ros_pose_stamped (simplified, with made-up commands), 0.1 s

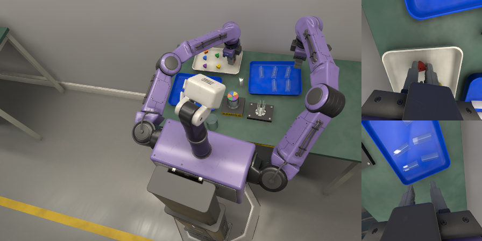R 610 -223 152, 0 0 -100, 100 -2 0, 34. L 635 87 27, 0 0 -100, -99 13 0, 18. Base. Camera -252 -227 1257, 35 31 -88, 37 -91 -17
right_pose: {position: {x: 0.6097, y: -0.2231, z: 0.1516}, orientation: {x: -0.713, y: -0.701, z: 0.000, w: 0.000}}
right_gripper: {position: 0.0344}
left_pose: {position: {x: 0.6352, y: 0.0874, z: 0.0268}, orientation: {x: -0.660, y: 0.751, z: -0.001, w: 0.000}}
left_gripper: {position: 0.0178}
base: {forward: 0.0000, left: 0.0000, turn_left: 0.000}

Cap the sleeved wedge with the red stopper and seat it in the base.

right_pose: {position: {x: 0.6098, y: -0.2232, z: 0.1516}, orientation: {x: -0.713, y: -0.701, z: 0.000, w: 0.000}}
left_pose: {position: {x: 0.6253, y: 0.0801, z: 0.0617}, orientation: {x: -0.663, y: 0.748, z: 0.011, w: 0.003}}
left_gripper: {position: 0.0096}
